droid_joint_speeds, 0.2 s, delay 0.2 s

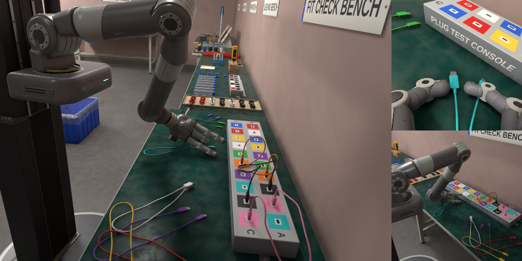R joints 4 72 29 133 16 -80 64, 491 291 762, 66 49 -58, 67 -72 15, 22, tips 0 -23 158, 30 125 157, 0 22 160, -30 124 157. Torso joints 786. Base. Camera 689 -799 1280, -20 90 -39, 97 24 6

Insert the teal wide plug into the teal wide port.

[0.00, 0.00, 0.00, 0.00, 0.01, 0.00, 0.00, 0.91, 0.000, 0.024, 0.004, 0.000, 0.000, 0.000, 0.000, -0.024, 0.001, 0.000, 0.000, 0.000, -0.001, 0.000, 0.000, 0.00]
